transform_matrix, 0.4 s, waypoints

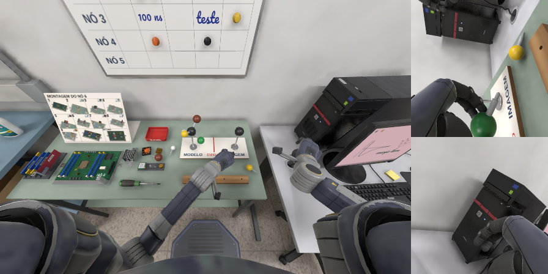R 429 -400 994, 44 -22 -87, 64 -60 47, 53, tips 15 13 124, 24 81 125, 6 81 125, -10 41 66, -21 39 59. L 446 -92 894, 69 3 -73, -29 93 -24, 33, tips 15 -22 124, 24 -71 125, 6 -70 125, -10 -42 56, -22 -42 51. Base. Head 0 53. Camera 106 -2 1513, 61 0 -80, 0 -100 0
right matrix: 0.628 0.644 0.437 0.429 0.768 -0.603 -0.216 -0.400 0.125 0.471 -0.873 0.994; gripper: 0.053; thumb: 0.015 0.013 0.124; index: 0.024 0.081 0.125; middle: 0.006 0.081 0.125; ring: -0.010 0.041 0.066; little: -0.021 0.039 0.059
left matrix: -0.669 -0.289 0.685 0.446 -0.372 0.928 0.028 -0.092 -0.644 -0.236 -0.728 0.894; gripper: 0.033; thumb: 0.015 -0.022 0.124; index: 0.024 -0.071 0.125; middle: 0.006 -0.070 0.125; ring: -0.010 -0.042 0.056; little: -0.022 -0.042 0.051
base: 0.000 0.000 0.000
head: -0.001 0.918

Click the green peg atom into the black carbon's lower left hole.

right matrix: 0.628 0.643 0.437 0.429 0.768 -0.603 -0.216 -0.401 0.125 0.472 -0.873 0.994
left matrix: -0.550 -0.528 0.647 0.470 -0.727 0.684 -0.060 -0.061 -0.411 -0.503 -0.760 0.911; gripper: 0.019; thumb: 0.016 -0.037 0.121; index: 0.023 -0.062 0.123; middle: 0.006 -0.063 0.123; ring: -0.011 -0.042 0.057
